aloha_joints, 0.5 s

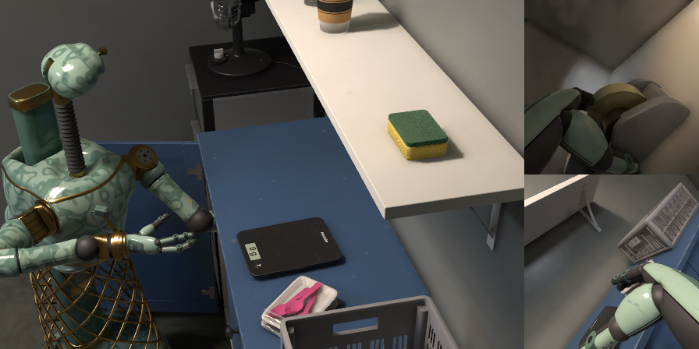R joints 123 55 69 118 1 18 20, 461 -38 935, 20 98 6, 98 -20 1, 81, tips 13 -10 103, 18 89 104, 3 90 105. L joints 52 5 -68 81 3 74 64, 368 453 463, 24 21 -95, -96 -8 -26, 58, tips 12 -2 104, 18 -72 105, 3 -74 105. Torso joints 402. Camera 1436 -871 1907, -55 63 -55, 77 63 -4
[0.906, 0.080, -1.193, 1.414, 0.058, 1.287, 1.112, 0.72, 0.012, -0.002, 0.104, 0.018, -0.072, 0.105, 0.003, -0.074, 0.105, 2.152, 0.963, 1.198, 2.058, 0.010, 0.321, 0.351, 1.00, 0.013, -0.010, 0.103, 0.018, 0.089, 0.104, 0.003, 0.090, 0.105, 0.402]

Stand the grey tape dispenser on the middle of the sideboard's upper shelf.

[0.890, 0.085, -1.184, 1.387, 0.075, 1.271, 1.101, 0.54, 0.014, -0.027, 0.102, 0.017, -0.058, 0.104, 0.003, -0.067, 0.104, 2.146, 0.956, 1.201, 2.053, 0.008, 0.322, 0.353, 1.00, 0.013, -0.010, 0.103, 0.018, 0.089, 0.104, 0.003, 0.090, 0.105, 0.403]
